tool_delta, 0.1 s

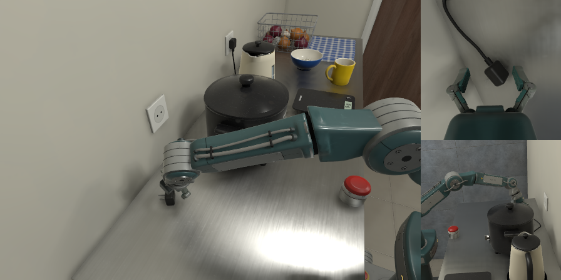R -126 526 424, -24 88 41, 68 46 -57, 64. Camera 572, -4 66 75, 100 6 0

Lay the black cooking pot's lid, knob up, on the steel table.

R504495461499499503501
